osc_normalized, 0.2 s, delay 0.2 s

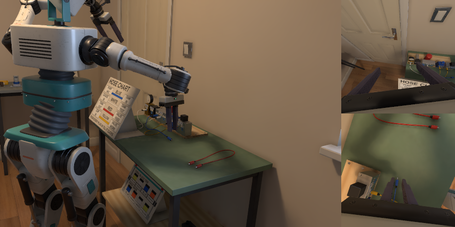R 375 -412 69, -5 -11 -99, -93 37 0, 27. L 574 75 472, 58 -18 -80, -30 -95 0, 128. Base. Camera -953 -974 551, 88 38 -27, 41 -91 5

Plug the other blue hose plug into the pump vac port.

[0.009, 0.028, -0.036, 0.081, -0.031, -0.001, 0.58, 0.000, 0.000, 0.000, 0.000, 0.000, 0.000, -1.00, 0.000, 0.000, 0.000]
